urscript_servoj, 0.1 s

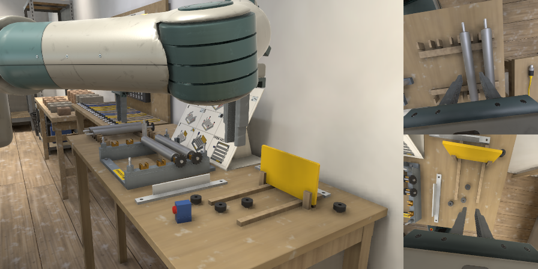R joints 89 74 -75 115 -84 102 52, 490 -446 194, 0 0 -100, -18 -98 0, 26. L joints 91 52 -97 79 -88 85 18, 677 429 84, 0 0 -100, 17 98 0, 51. Torso joints 678. Base. Camera -27 -907 375, 65 72 -24, 74 -67 1
servoj([1.5501, 1.2875, -1.3098, 2.0108, -1.4720, 1.7856, 0.9155]) # right
rq_move(204) # right
servoj([1.5923, 0.9007, -1.6848, 1.3866, -1.5429, 1.4783, 0.3083]) # left
rq_move(152) # left
set_torso([0.678])
set_base([0.000, 0.000, 0.0000])

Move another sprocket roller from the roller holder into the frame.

servoj([1.5881, 0.9009, -1.6853, 1.3854, -1.5448, 1.4733, 0.3082]) # left
set_base([0.000, 0.000, 0.0001])
